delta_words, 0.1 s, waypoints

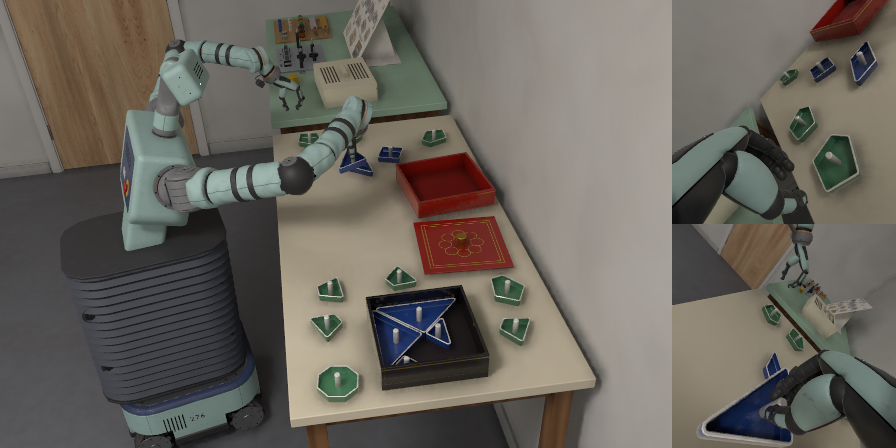R -27 985 1760, 0 100 0, -9 0 100, 5, tips 13 31 104, 18 48 105, 3 48 105. L -222 999 2132, 0 100 -1, -99 0 -16, 22, tips 13 -22 105, 17 -56 105, 3 -56 106. Base. Camera 1924, -4 57 82, 100 7 0

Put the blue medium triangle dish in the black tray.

R right 1 near 1 tipaway 0 close 5t501509498i499494498m500496498 L right 1 near 1 ccw 1 open 1t500500500m500500500 B526446464
